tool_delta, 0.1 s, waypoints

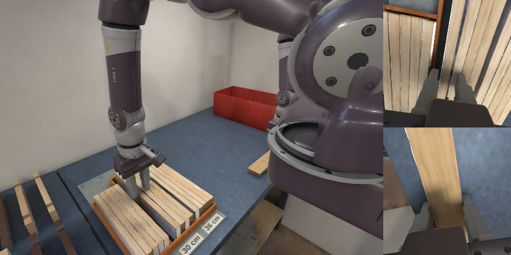R 338 437 663, 0 100 1, -69 -1 72, 46. L -152 391 414, -1 100 1, 70 0 71, 28. Base. Camera 456, -1 44 90, 100 2 0

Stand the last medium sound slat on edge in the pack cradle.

R500510476500501501490 L499500491500500500500 B500500500
